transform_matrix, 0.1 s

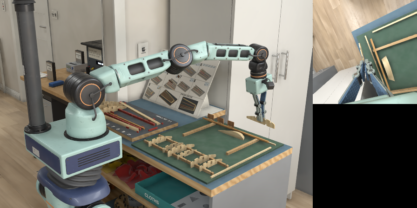R 762 -181 103, 16 -4 -99, -98 11 -17, 2. Base. Camera -592 -1081 701, 62 72 -33, 76 -65 -1
matrix: -0.114 -0.980 0.163 0.762 -0.993 0.109 -0.041 -0.181 0.023 -0.167 -0.986 0.103; gripper: 0.002
base: 0.000 0.000 0.000

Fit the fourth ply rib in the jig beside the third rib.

matrix: -0.123 -0.979 0.163 0.760 -0.992 0.117 -0.043 -0.179 0.023 -0.167 -0.986 0.106; gripper: 0.000
